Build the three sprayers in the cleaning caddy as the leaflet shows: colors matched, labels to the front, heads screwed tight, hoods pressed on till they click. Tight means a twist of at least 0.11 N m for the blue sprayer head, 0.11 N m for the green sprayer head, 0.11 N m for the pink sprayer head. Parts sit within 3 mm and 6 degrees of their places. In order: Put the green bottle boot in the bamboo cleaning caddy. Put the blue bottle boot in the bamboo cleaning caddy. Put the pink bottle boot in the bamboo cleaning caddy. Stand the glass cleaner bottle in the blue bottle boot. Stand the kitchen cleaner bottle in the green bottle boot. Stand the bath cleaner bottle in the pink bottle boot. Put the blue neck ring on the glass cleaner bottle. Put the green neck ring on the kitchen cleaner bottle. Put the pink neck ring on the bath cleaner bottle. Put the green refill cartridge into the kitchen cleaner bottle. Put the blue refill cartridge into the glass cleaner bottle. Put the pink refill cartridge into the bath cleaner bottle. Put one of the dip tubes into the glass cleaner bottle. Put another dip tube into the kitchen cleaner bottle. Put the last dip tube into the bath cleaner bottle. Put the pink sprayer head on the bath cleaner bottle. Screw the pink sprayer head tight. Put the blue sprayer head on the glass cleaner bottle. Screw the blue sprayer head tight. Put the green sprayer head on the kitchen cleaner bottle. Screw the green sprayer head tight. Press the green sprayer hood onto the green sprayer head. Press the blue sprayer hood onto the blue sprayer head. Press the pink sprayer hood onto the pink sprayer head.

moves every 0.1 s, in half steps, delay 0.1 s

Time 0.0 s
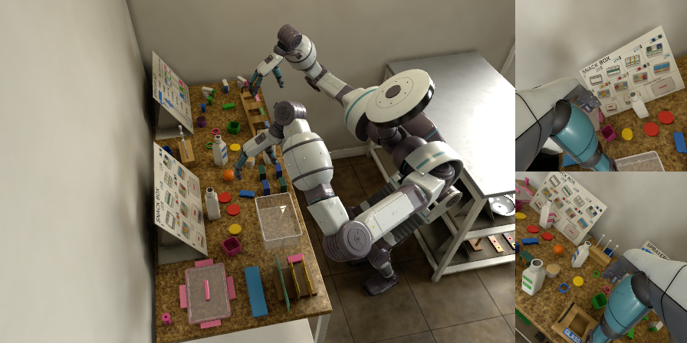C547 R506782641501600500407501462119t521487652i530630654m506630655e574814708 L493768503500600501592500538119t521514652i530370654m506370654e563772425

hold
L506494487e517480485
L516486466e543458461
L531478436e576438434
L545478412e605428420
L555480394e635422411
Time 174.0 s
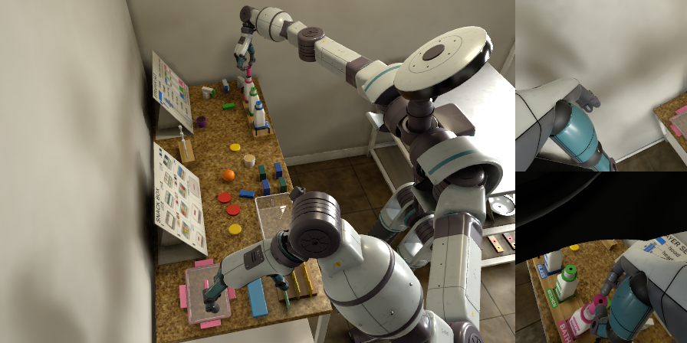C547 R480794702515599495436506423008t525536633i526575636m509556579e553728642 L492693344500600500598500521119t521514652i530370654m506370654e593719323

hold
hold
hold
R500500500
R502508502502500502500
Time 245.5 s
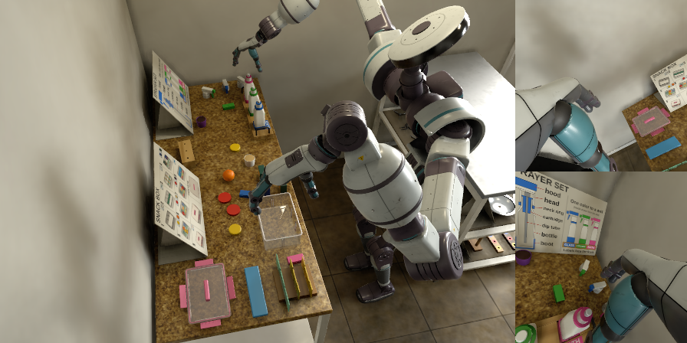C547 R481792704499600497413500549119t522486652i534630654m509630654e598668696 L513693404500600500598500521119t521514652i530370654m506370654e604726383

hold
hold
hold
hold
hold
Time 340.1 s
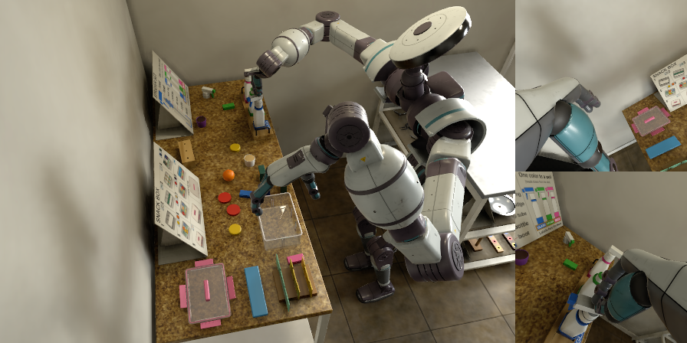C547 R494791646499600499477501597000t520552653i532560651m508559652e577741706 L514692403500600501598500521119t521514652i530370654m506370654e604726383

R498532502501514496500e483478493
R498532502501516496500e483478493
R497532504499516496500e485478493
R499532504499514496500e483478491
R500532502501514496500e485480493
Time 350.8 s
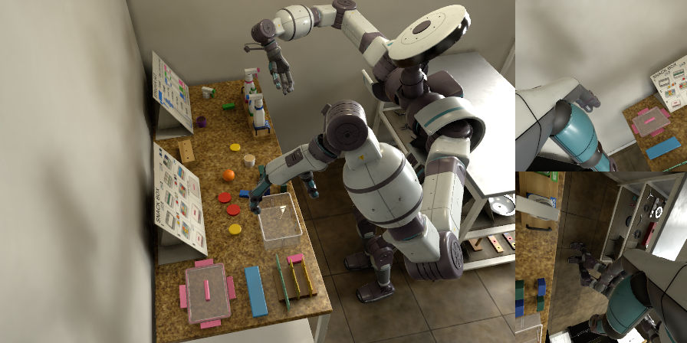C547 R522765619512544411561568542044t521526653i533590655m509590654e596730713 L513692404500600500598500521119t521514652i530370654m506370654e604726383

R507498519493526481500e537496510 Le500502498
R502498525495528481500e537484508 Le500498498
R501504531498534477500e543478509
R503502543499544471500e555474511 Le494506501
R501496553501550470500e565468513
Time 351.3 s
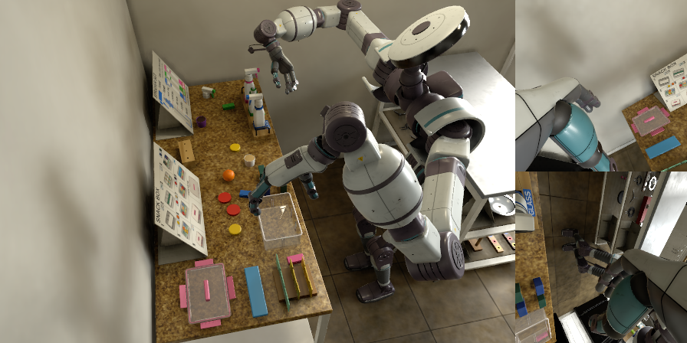C547 R523766623501539408575561527044t521526653i533590655m509590654e602732715 L513693404500600500598500521119t521514652i530370654m506370654e605726383

R504506560504554466500e565466511
R502504561506552466500e558460508
R502510557507546469500e550466506
R500508549509538473500e536466502
R499502542508534477500e534468502
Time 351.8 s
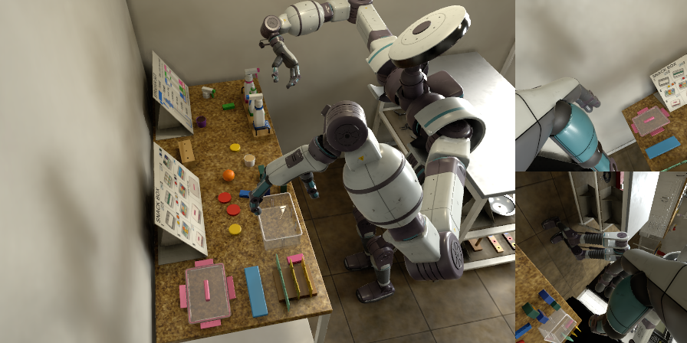C547 R522768636477545414592539495044t521526653i533590655m509590654e615725716 L513692404500600500598500521119t521514652i530370654m506370654e604726383

R501506541508532477500e527466498
R501494541508532479500e529462499
R503500541508530477500e525462498
R502494539508530477500e521456495
R500496538510530477500e517456495
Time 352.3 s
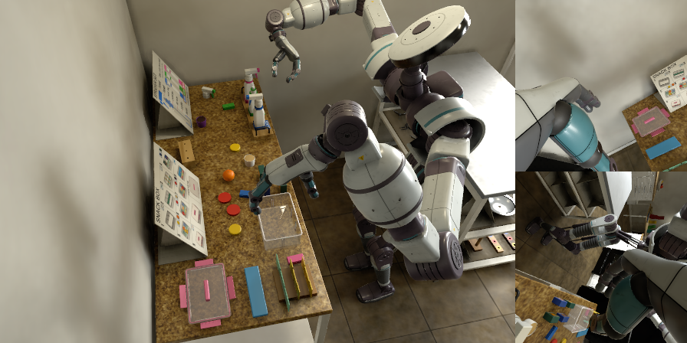C547 R522768647464556425593521471044t521526653i533590655m509590654e623716716 L513692404500600500598500521119t521514652i530370654m506370654e604726383

R498492536510530479500e515454492
R496488534510528479500e514452492
R497490532510528479500e508450489
R495486530510528479500e508452489
R495486528509528481500e504448487
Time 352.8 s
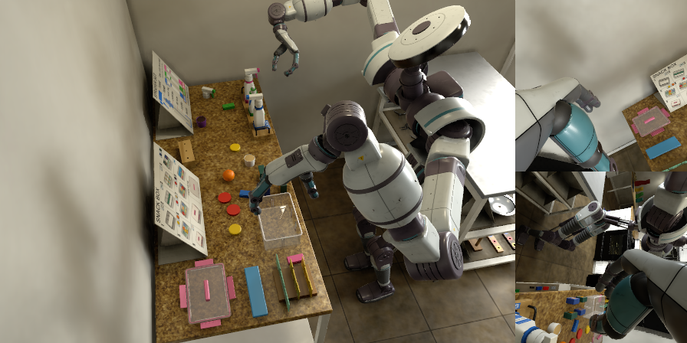C547 R521767656459570441585506448044t521526653i533590655m509590654e626703714 L513692404500600500598500521119t521514652i530370654m506370654e604726383

R494482525509526481500e500450486
R492482523509526481500e497448483
R489484518509524481500e493448483
R487482516511524484500e489448480
R486482512511522484500e487450480
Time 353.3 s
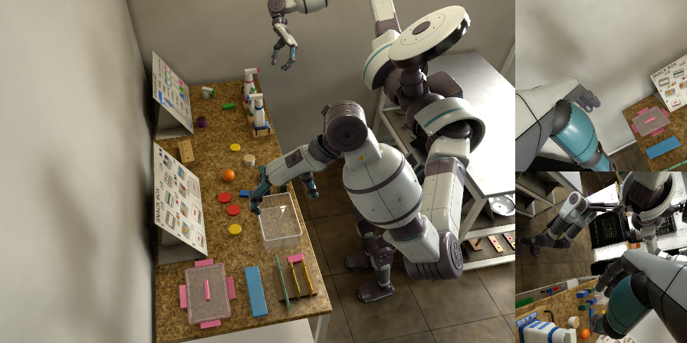C547 R519763663461581457572497430044t521526653i533590655m509590654e626690710 L513692404500600500598500521119t521514652i530370654m506370654e604726383

R486482508509522483500e485452479
R485482506509522485500e483452479
R483484503509520485500e481454479
R482486501509520485500e475458478
R480486499509520485500e476460476
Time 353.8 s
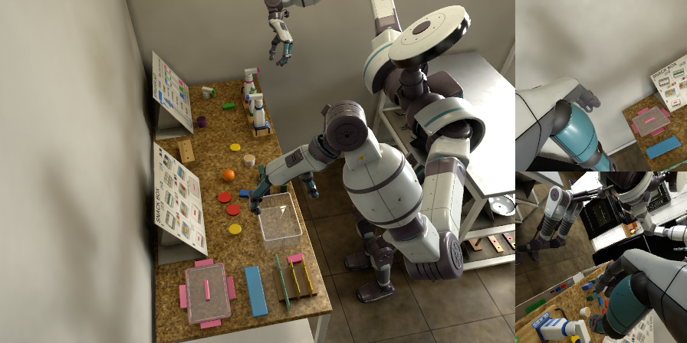C547 R516759665467590471556494417044t521526653i533590655m509590654e621678705 L513692404500600500598500521119t521514652i530370654m506370654e604726383

R479486494506518487500e474460475
R479486492506516487500e472462475
R477488490508516489500e471466477
R478492488508516489500e471468477
R478492486506514489500e470470475
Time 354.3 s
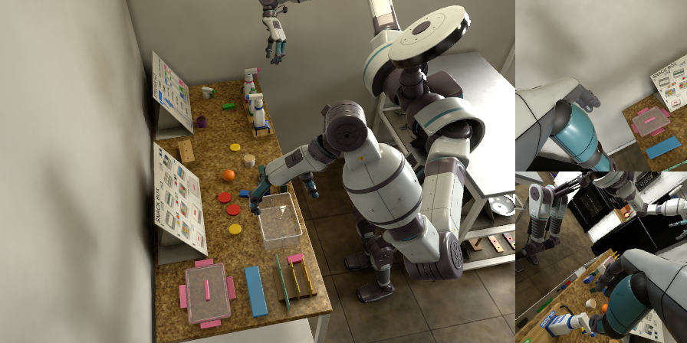C547 R510756664474595482542494409044t521526653i533590655m509590654e614668699 L513692404500600500598500521119t521514652i530370654m506370654e604726383

R478492484506514489500e468472474
R479496482506514489500e469476477
R477494480506512491500e469478477
R479498480504512490500e469480477
R479498480504510490500
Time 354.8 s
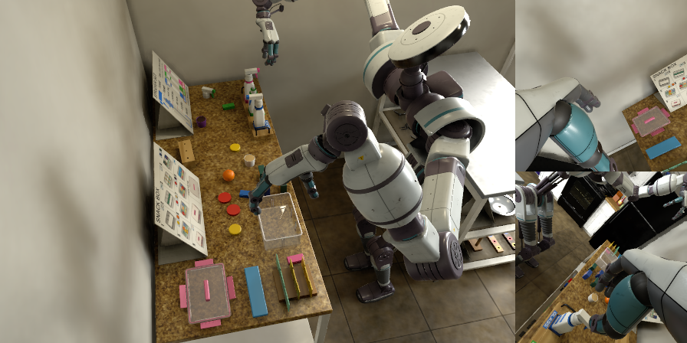C547 R505755660483598490530495405044t521526653i533590655m509590654e605661692 L513693404500600500598500521119t521514652i530370654m506370654e604726383

R479500480505510493500
R479502478505510493500
R481502479503510492500
R483502479503508492500
R485502481503508494500
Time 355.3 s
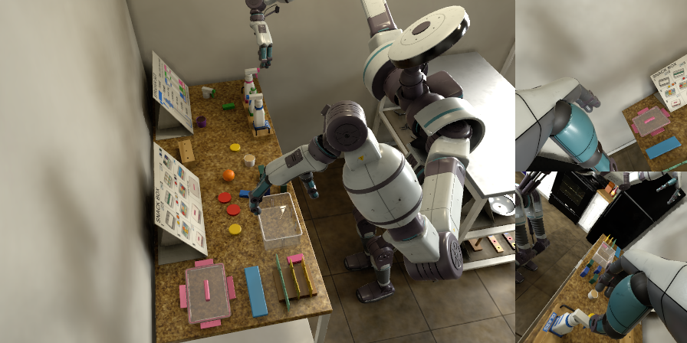C547 R500755655490599495521497402044t521526653i533590655m509590654e597656687 L513692404500600500598500521119t521514652i530370654m506370654e604726383

R485504481503506494500
R485504481503506494500
R487504482501506494500
R489504484501506496500
R490504486503504496500
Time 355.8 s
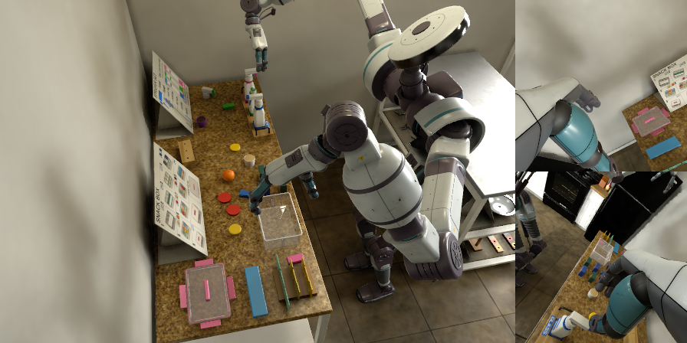C547 R497756650496600497515498401044t521526653i533590655m509590654e591654682 L513692404500600500598500521119t521514652i530370654m506370654e604726383

R490504486503504496500
R492502488
R493504491500504498500
R495502491
R495502493500502498500
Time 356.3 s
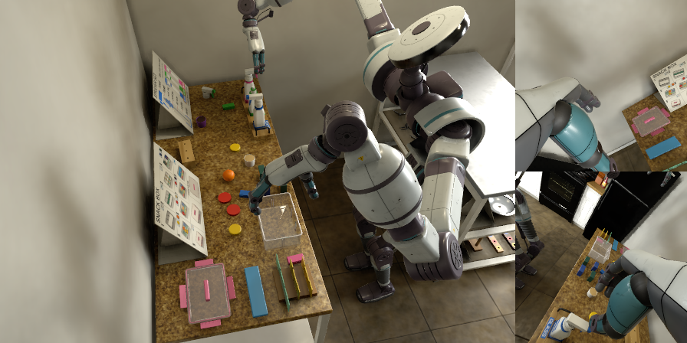C547 R494757647499600499512499401044t521526653i533590655m509590654e587653680 L513692404500600500598500521119t521514652i530370654m506370654e604726383

R497502495
hold
hold
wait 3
R500498500
hold
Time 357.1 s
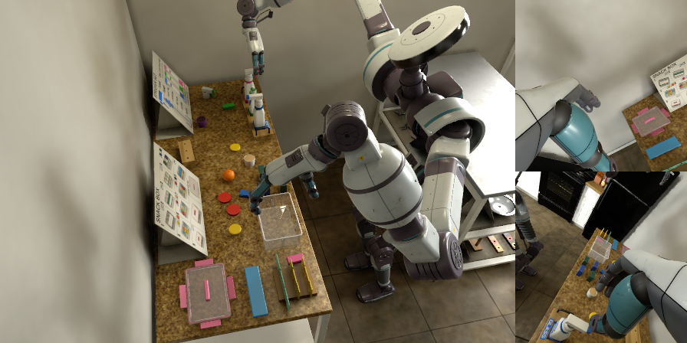C547 R494758647499600499511499401044t521526653i533590655m509590654e586653679 L513692404500600500598500521119t521514652i530370654m506370654e604726383

hold
hold
R500528500
R500558500
R500584500500500498500
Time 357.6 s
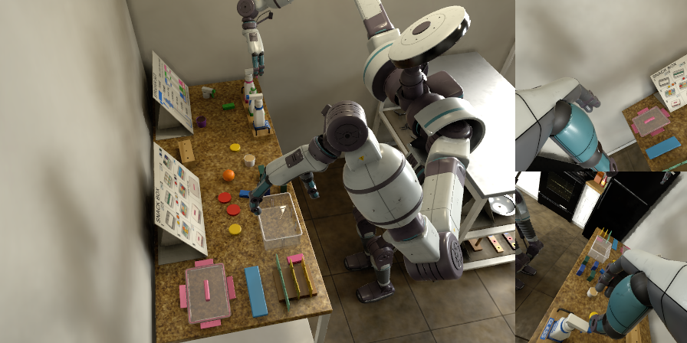C547 R494761647499600499511499401044t521526653i533590655m509590654e586654679 L513692403500600500598500521119t521514652i530370654m506370654e604726383

R498588502
R500582500
R502570500
R502552498
R502538500
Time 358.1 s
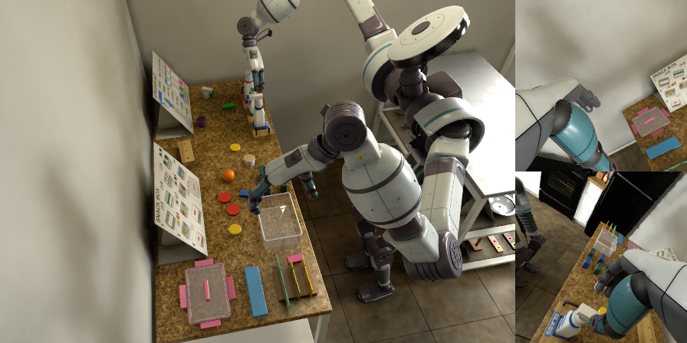C547 R494781647500600499511499401044t521526653i533590655m509590654e578663683 L513692404500600500598500521119t521514652i530370654m506370654e604726383

R500520500
hold
hold
hold
R500516500
R500534500500502500500
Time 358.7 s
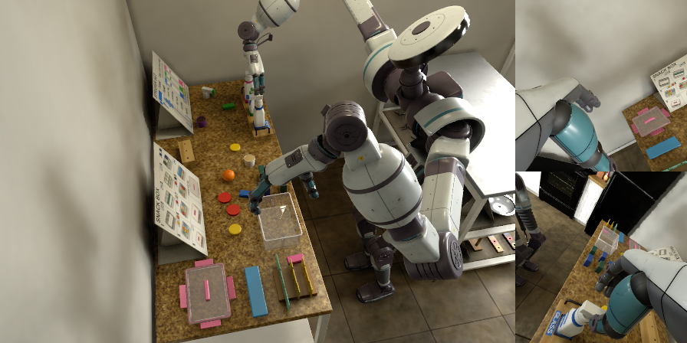C547 R494785647500600499511499401044t521526653i533590655m509590654e576665684 L513692404500600500598500521119t521514652i530370654m506370654e604726383

R500542500
R498538500
R500530500
R500522500
R502512500
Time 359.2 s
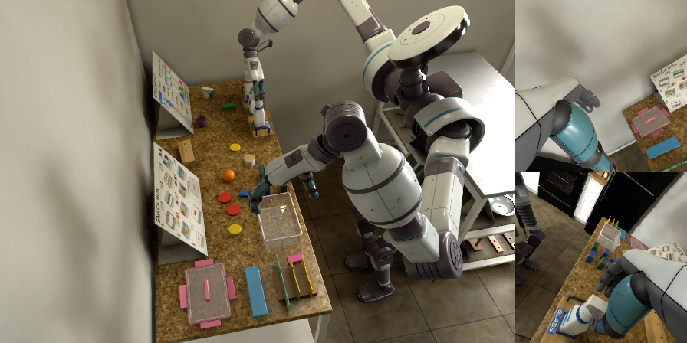C547 R494794647500600499510499401044t521526653i533590655m509590654e573670686 L513692404500600500598500521119t521514652i530370654m506370654e604726383

hold
hold
hold
Rt500503500i500498500m500498500
Rt500506500i500495500m500495500
Ri500495500m500495500
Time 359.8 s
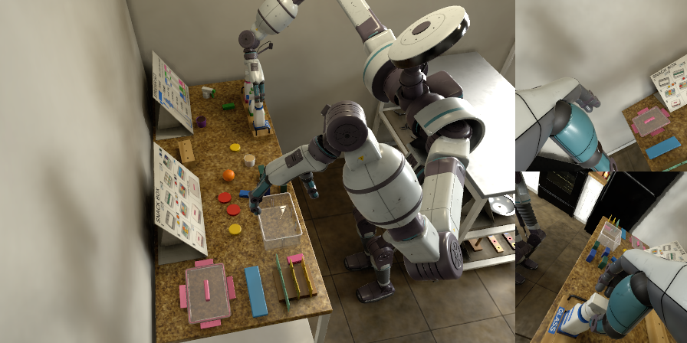C547 R494795647500600499510499401043t521526653i533590655m509590654e573671686 L513692404500600500598500521119t521514652i530370654m506370654e604726383

Rt500504500i500495500m500495500
Rt500503500i500495500m500495500
Rt500503500i500495500m500495500
Rt500503500i500495500m500495500
Rt500504500i500494500m500495500
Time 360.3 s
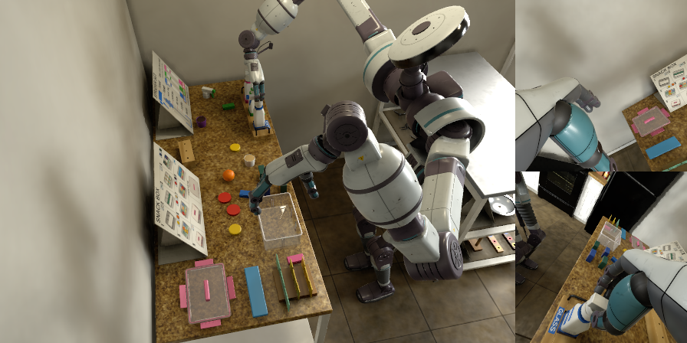C547 R494795647500600499510499401028t521533653i533582655m509582655e573671686 L513692404500600500598500521119t521514652i530370654m506370654e604726383

Rt500504500i500494500m500495500
Rt500504500i500494500m500495500
Rt500499500i500499500m500495500
Rt501513497i499494498m500495498
Rt503527491i498488495m499490494
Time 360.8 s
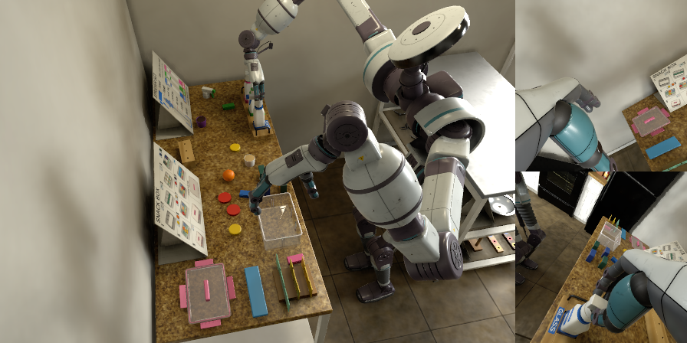C547 R494795647500600499510499401019t521535654i534575655m509575655e573671686 L513692404500600500598500521119t521514652i530370654m506370654e604726383

Rt504538485i497483493m499485492
R500500500500504500500t504535486
R500500500500524500500t504535486i498481493m498483492e516486501
R500500500500552502500m498483492
R500498498500580502500
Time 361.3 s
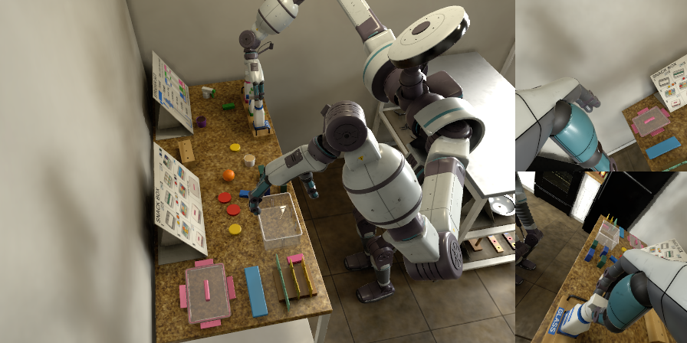C547 R494796647500600499504499400016t522539653i533575654m509575654e574670686 L513692404500600500598500521119t521514652i530370654m506370654e604726383

R500500500500602502500
R502500500500612500500
R502500500500614502500
R500500500502614502500
R500500500502616502500
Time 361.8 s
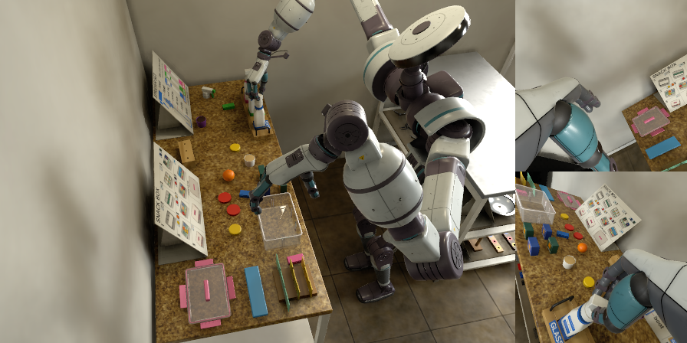C547 R494796646501600499426500433015t521539653i535574654m509575654e586658683 L513692404500600500598500521119t521514652i530370654m506370654e604726383

R500500500502616502500
R502500500502614502500e473472459
R500500500502612500500e459488465
R500500498502610500500
R502502498502608500500e439520479
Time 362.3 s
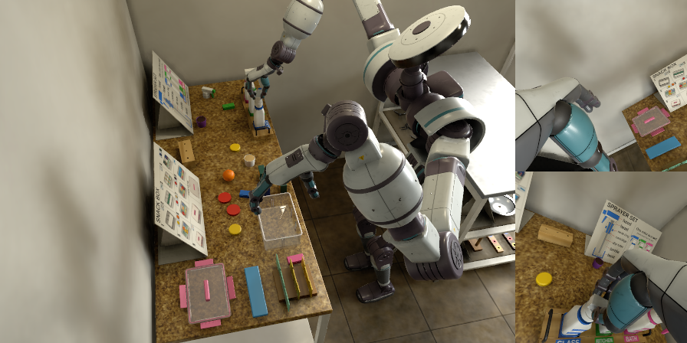C547 R494796647500600499404501528015t521539653i535574654m509575654e582650674 L513692404500600500598500521119t521514652i530370654m506370654e604726383

R500500498504606501500e437542499
R500502498502594498500e446570529
R502504498502574498500e457572535
R500500498502546498500
Rt506535486i496482493
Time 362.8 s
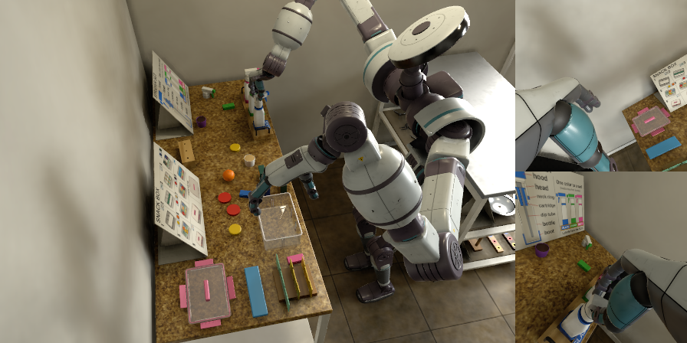C547 R495796647500600499458501591015t521539653i535574654m509575654e570662677 L513693404500600500598500521119t521514652i530370654m506370654e604726383

hold
R500500498500500500500
hold
hold
Rt504529490i497485495m499486494
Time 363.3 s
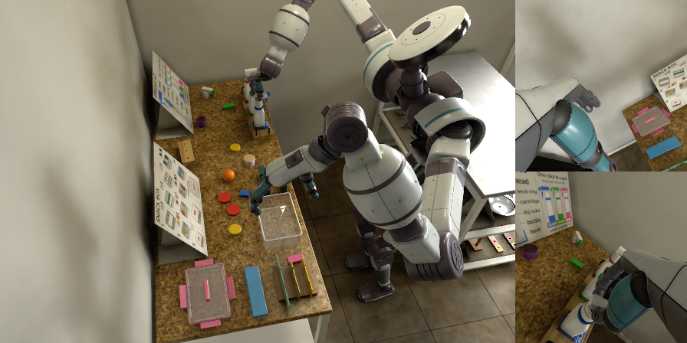C547 R495796647500600500466500594015t521539653i534574654m509575654e568664677 L513693403500600501598500521119t521514652i530370654m506370654e604726383

Rt502511497i499494498m500495498
Rt500499500i501500500m499500500
Ri500501500m500501500
hold
Rt500500499i499501500m500501500
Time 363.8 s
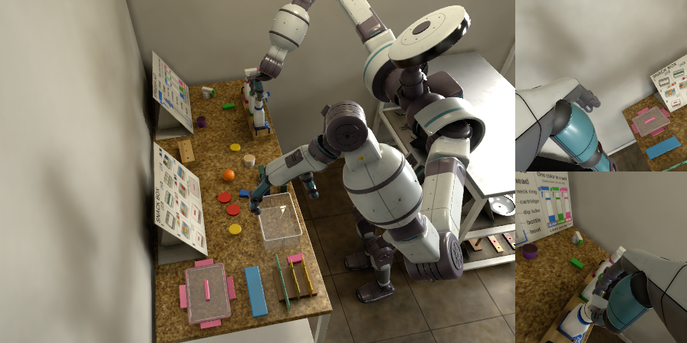C547 R495796647500600500466500594019t521536653i535575655m509576655e568664677 L513692404500600500598500521119t521514652i530370654m506370654e604726383

Rt500498500i500502500m500502500
Rt500495500i500508500m500507500
Rt500491500i500511499m500510499
Rt500494500i500509500m500508500
hold
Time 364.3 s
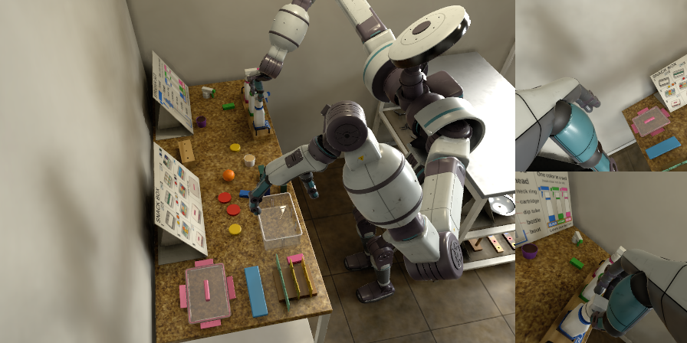C547 R495796647500600500466500594035t521529653i534585654m509585654e568664677 L513692404500600500598500521119t521514652i530370654m506370654e604726383

hold
R500498500
R500478500500492500500
R500456500500482500500
R500456500500450500500
R502474500500416500500e594502558
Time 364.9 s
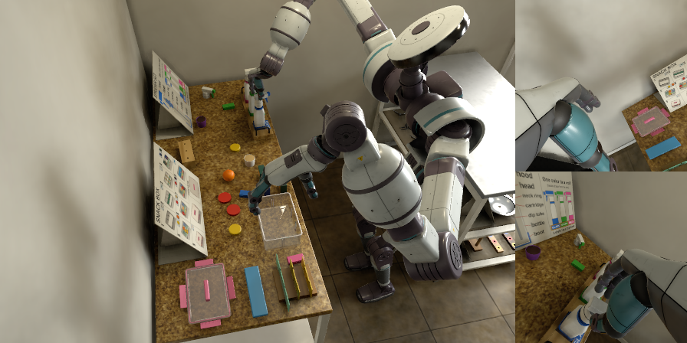C547 R494792647500600500461500592039t521528653i534588655m509587655e572662679 L513693404500600501598500521119t521514652i530370654m506370654e604726383

R502490502500396500500e605510564
R502498502498390500500e601504550
R502502500498394500500e581490526
R500500500498402502500
R500498500498412502500
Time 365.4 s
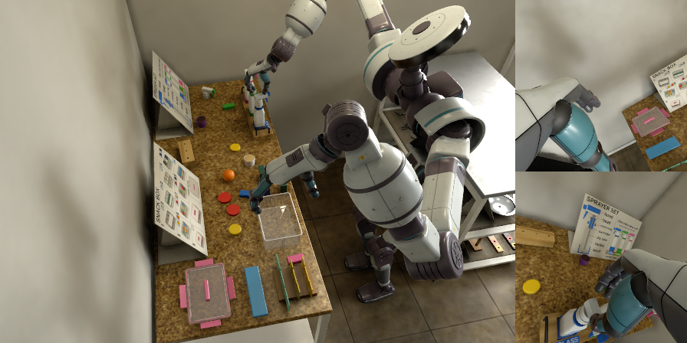C547 R495788647502600500405501530039t521528653i534588655m509587655e594661689 L513692404500600500598500521119t521514652i530370654m506370654e604726383

R500500500498422502500
R498500502498428502500
R496500501498426500500e424434396
R496500499498416500500
R502504500498406498500
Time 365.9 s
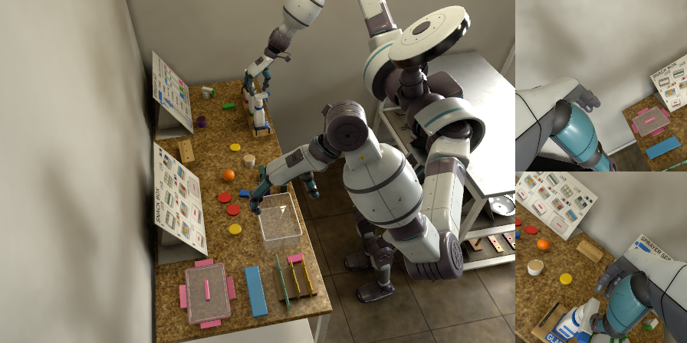C547 R494788647499600501408499460039t521528653i534588655m509587655e588646672 L513692404500600500598500521119t521514652i530370654m506370654e604726383

R502504502499398496500
R501502504501392496500
R502504502501390496500
R500504500499390496500e436554507
R500504498499390496500e456574543
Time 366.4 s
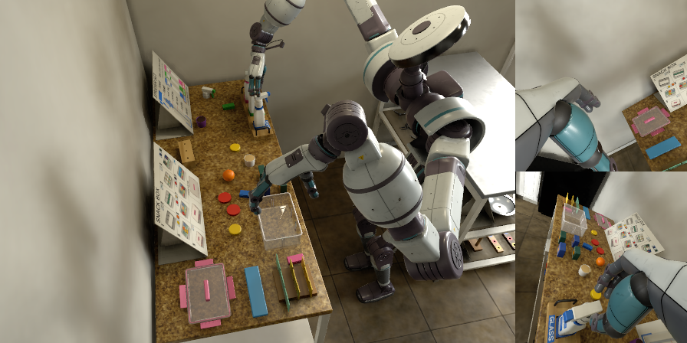C547 R494788647498600500476500403039t521528653i534588655m509587655e570649664 L513692404500600500598500521119t521514652i530370654m506370654e604726383

R500504502501388496500e471590566
R499502506502388498500e461576538
R499502506502388498500e450558508
R498500498503386496500e446538483
R497500495503386496500e451526476
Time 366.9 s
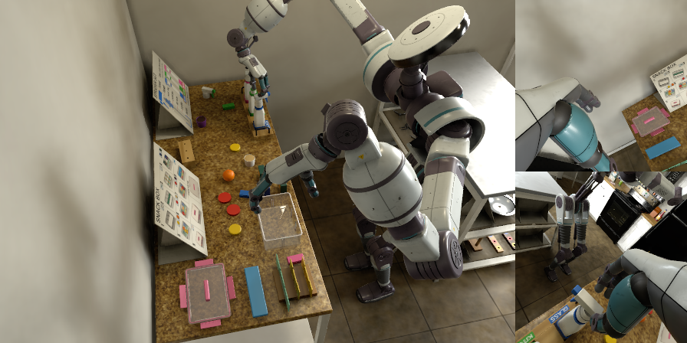C547 R495788647498600498568500427039t521528653i534588655m509587655e561666673 L513692404500600500598500521119t521514652i530370654m506370654e604726383

R497500495502388498500e463518478
R498500500502388498500e475504478
R502504502502386498500e487512496
R502502500502386500500
R500502500502388500500
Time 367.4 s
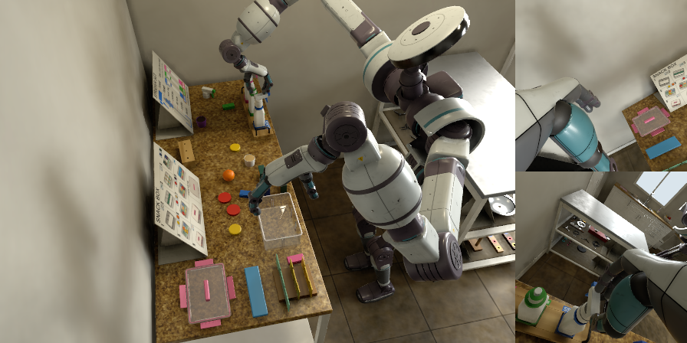C547 R494788647500600497598500519039t521528653i534588655m509587655e553671670 L513692403500600500598500521119t521514652i530370654m506370654e604726383

R498498498504388503500
R501498496504386503500
R501500496502386502500
R502500500502386500500
R502502502500388502500
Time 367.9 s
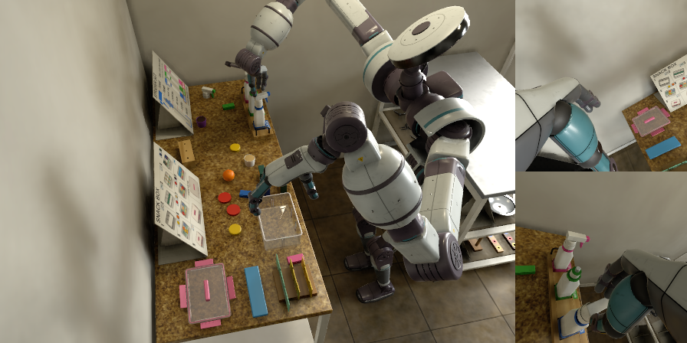C547 R494788646501600498536501593039t521528653i534588655m509587655e560666672 L513693403500600501598500521119t521514652i530370654m506370654e604726383

R500512500500406502500
R502526498500430502500
R500536498500458502500
R498540498500480502500
R498530500
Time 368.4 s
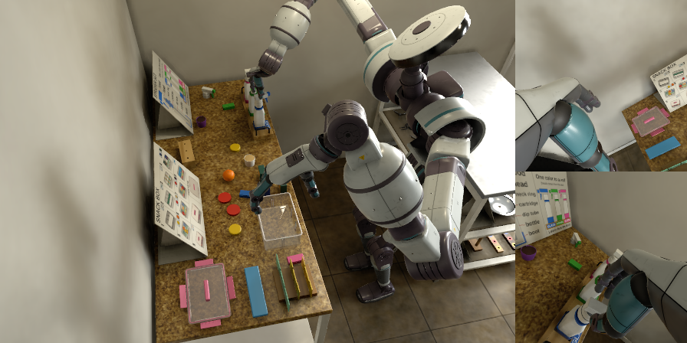C547 R495792647501600499464502593039t521528653i534588655m509587655e572667683 L513692404500600500598500521119t521514652i530370654m506370654e604726383

hold
hold
hold
Ri500498500m500499500
Rt500504501i500494500m500495500
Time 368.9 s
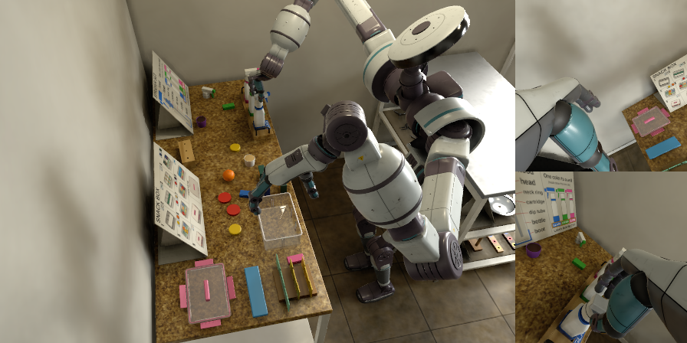C547 R495796647501600499462501592039t521528653i534588655m509587655e570669683 L513692404500600500598500521119t521514652i530370654m506370654e604726383

hold
Rt500505500i500494500m500495500
Rt500506500i500494500m500495500
Rt500506500i500494500m500495500
Rt500505500i500494500m500495500
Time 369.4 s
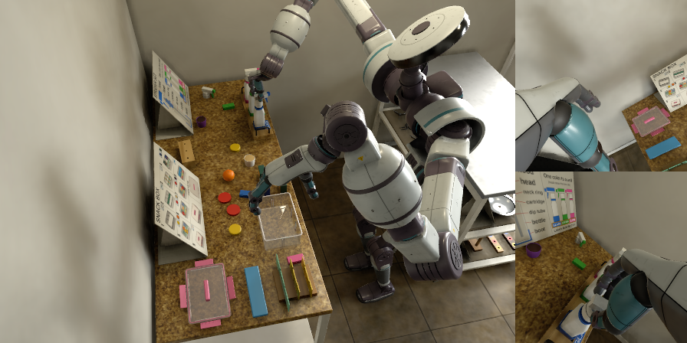C547 R494796647501600499462501592026t521533653i534580655m509581655e570669683 L513693404500600500598500521119t521514652i530370654m506370654e604726383

Rt500505500i500494500m500495500
R500500500500502500500t500501500i499499500m500495500
R500500500500520500500t501506499i499496499m500498499
R502500500500546500500t502520494i498490496m499493496
R502500500500578500500t504534488i497484494m499487493
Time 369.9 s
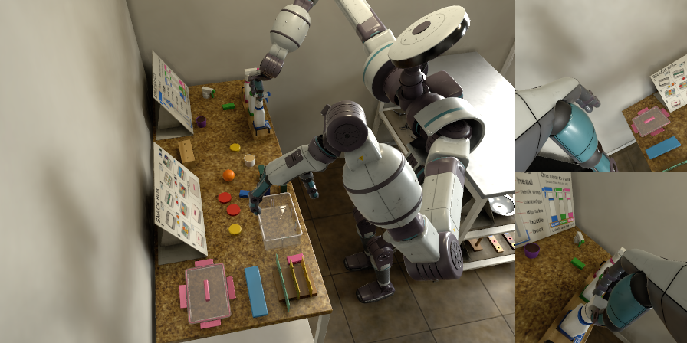C547 R495796647500600499467501594019t521536654i534575655m509575655e569669683 L513692404500600500598500521119t521514652i530370654m506370654e604726383

R500500500500602500500t505538484i497481492m498483491
R498500500500614498500
R500500500500618498500t505537485i497480493m499482492
R500500498500620498500
R500500500500618498500m499482492
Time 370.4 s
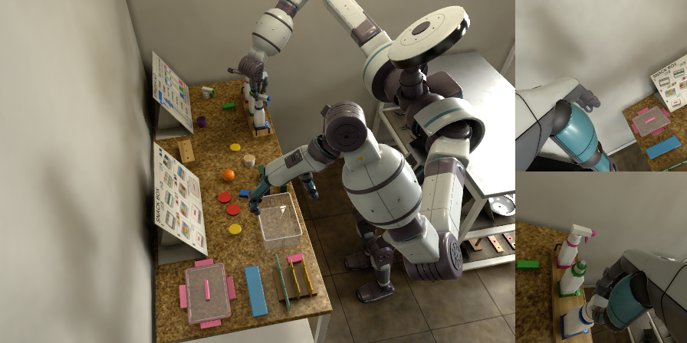C547 R495796647499600499551502586015t520539653i534574655m509575654e555672673 L513693403500600500598500521119t521514652i530370654m506370654e604726383

R500500500498618498500
R500500500498618498500
R500500500498620500500
R500500500498618500500
R500500502496618501500
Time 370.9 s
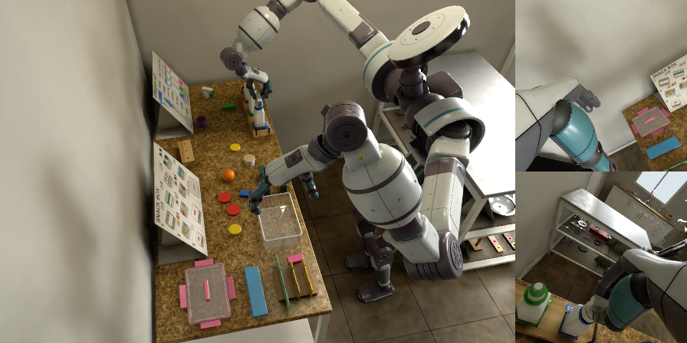C547 R495796646500600500600500498015t520539653i534573655m509576654e552679676 L513693404500600500598500521119t521514652i530370654m506370654e604726383

R500500502498618502500t507538484
R500500502498618502500
R500500502498616502500
R500500500496600501500
R500500500496580501500
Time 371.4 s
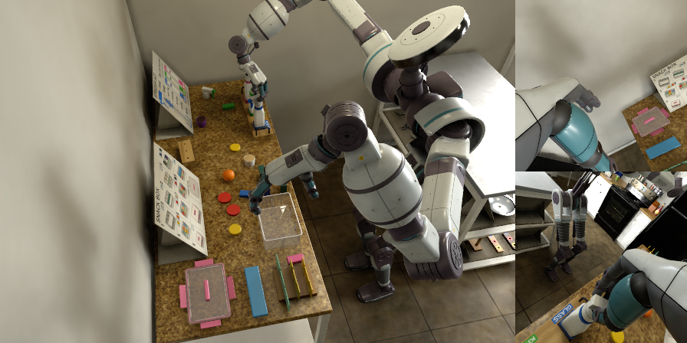C547 R495796647500600501548500413015t520539653i534573655m509576654e569683690 L513692404500600501598500521119t521514652i530370654m506370654e604726383

R498500500498550502500
R498500500500522502500
R498500500500506502500
hold
hold
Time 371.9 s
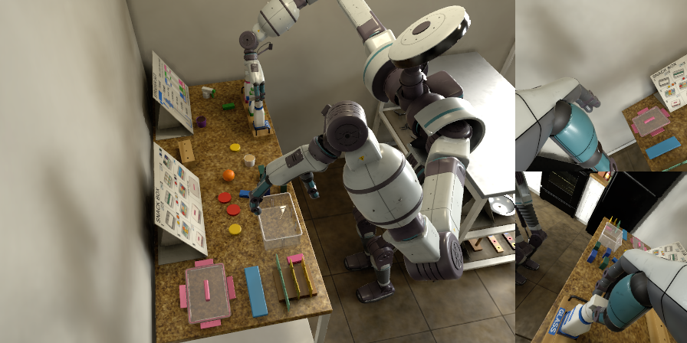C547 R495796646500600499511499401015t520539653i534574655m509576654e578682695 L513692404500600501598500521119t521514652i530370654m506370654e604726383

Rt505531489i497484494m498485494
Rt502512497i499494498m499494498
Rt500499500i500501500m501500500
Rm501501500
Ri500501500
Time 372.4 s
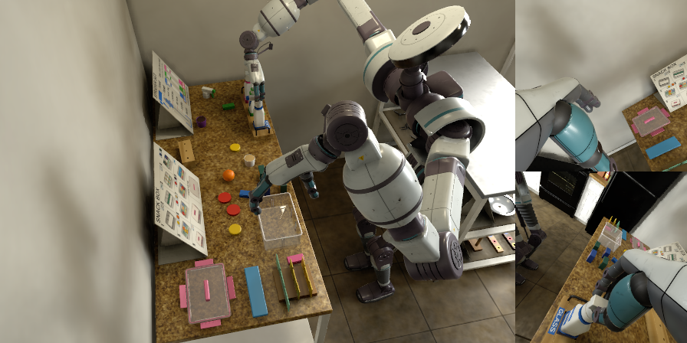C547 R495796646500600499511499401018t520537654i534574655m509576655e578682696 L513692404500600500598500521119t521514652i530370654m506370654e604726383

Rt500500499i500501500m500501500
Rt500498500i500502500m500503500
Rt501495499i500508499m499507499
Rt501493500i499510499m499510499
Rt501493500i500510500
Rt500496500i500505500m500504500
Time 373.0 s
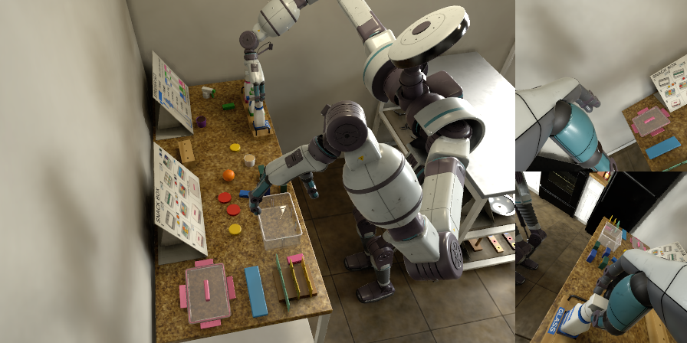C547 R495796646500600499511499401031t521532653i534582655m509584654e578682696 L513692404500600500598500521119t521514652i530370654m506370654e604726383

Rt500499500
R500498500
R500478500500492500500
R500456500500482500500
R500456500500450500500
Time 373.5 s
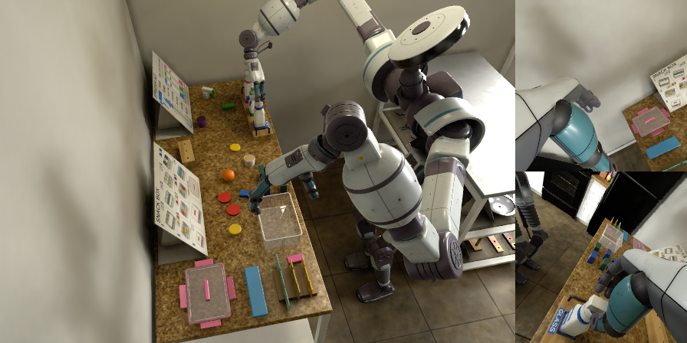C547 R495793647500600499515499401039t521528653i534587655m509588654e579682695 L513692404500600500598500521119t521514652i530370654m506370654e604726383

R500474498500416500500
R498494500500396498500
R496500499502388498500
R496502497502386498500
R501500496502386498500
